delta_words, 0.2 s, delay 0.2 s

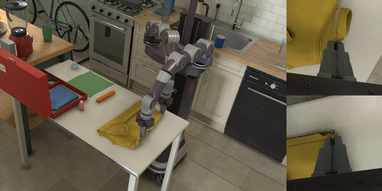R 276 1215 1553, 1 100 0, 81 0 -59, 5. L 141 1179 1283, -3 100 -4, 80 0 -60, 4. Base. Camera 2048, 7 58 81, 99 -12 0

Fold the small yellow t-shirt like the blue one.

R left 12 up 10 away 10 tipnear 2 tipright 4 close 1 L left 37 up 29 away 25 tipnear 3 tipleft 1 open 1 B500500500
